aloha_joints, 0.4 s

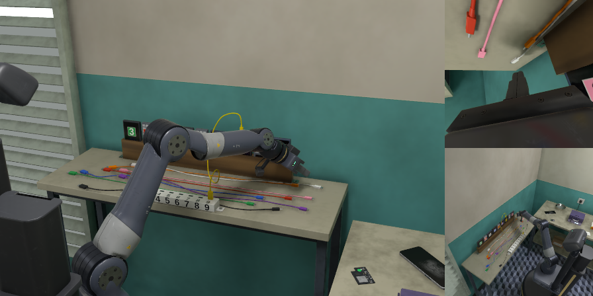R joints 31 43 57 -19 33 -156, 655 -401 916, 55 -53 -65, 69 72 0, 0. Torso joints 305. Base. Camera -868 -686 1639, 87 32 -38, 34 -94 -2
[0.538, 0.745, 0.996, -0.329, 0.574, -2.716, 0.00, 0.305, 0.000, 0.000, 0.000]

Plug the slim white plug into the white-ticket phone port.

[0.553, 0.880, 0.852, -0.306, 0.579, -2.745, 0.00, 0.305, 0.000, 0.000, 0.000]
